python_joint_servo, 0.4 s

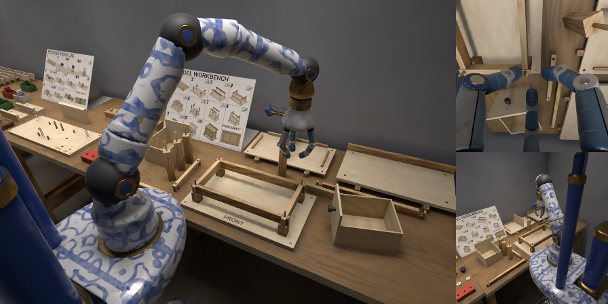R joints 13 37 -28 85 17 65 -13, 490 -274 184, -4 1 -100, 85 -52 -4, 30, tips 0 -23 147, 20 11 146, -20 11 146. Torso joints 579. Base. Camera -241 -477 697, 71 42 -56, 49 -87 -5
arm.servo_j([0.235, 0.638, -0.489, 1.481, 0.299, 1.138, -0.232])
arm.gripper.move(0.030)
arm.move_thumb(0.000, -0.023, 0.147)
arm.move_index(0.020, 0.011, 0.146)
arm.move_middle(-0.020, 0.011, 0.146)
torso.move(0.579)
base.move(0.000, 0.000, 0.000)

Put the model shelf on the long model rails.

arm.servo_j([0.187, 0.694, -0.424, 1.250, 0.384, 1.137, -0.109])
arm.gripper.move(0.032)
arm.move_thumb(0.000, -0.024, 0.146)
arm.move_index(0.021, 0.012, 0.146)
arm.move_middle(-0.021, 0.012, 0.147)
